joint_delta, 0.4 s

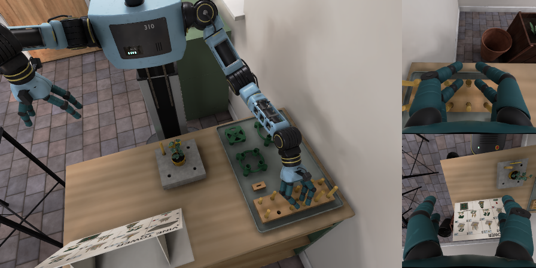R joints 125 53 -97 97 114 -108 -43, 443 -250 446, 0 0 -100, 0 100 0, 112, tips 19 -66 131, 19 66 131, -19 66 131, -19 -66 131. L joints 37 23 1 56 23 -50 82, 699 440 120, 70 9 -71, 13 -99 0, 21, tips 18 19 131, 19 -19 131, -19 -19 131, -19 19 131. Torso joints 771. Base. Camera 960 114 951, -59 4 -81, 16 99 -6

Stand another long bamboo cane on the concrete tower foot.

Rt500500500i500500500m500500500r500500500 L504499499491500505498483t500491500i500508500m500509500r500491500 B500500500
